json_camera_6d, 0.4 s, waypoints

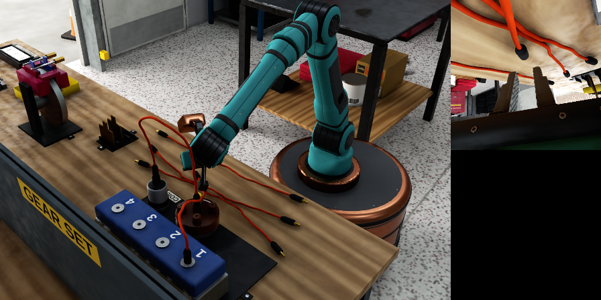R -85 45 1445, -19 22 96, -96 17 -23, 22. Camera 929, -1 -82 -58
{"arm": {"position": [-0.085, 0.045, 1.445], "rotation": [0.216, 0.960, -0.181, -0.957, 0.172, -0.234], "gripper": 0.022}}

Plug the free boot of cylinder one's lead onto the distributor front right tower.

{"arm": {"position": [-0.086, 0.071, 1.463], "rotation": [0.223, 0.959, -0.178, -0.955, 0.177, -0.240], "gripper": 0.022}}
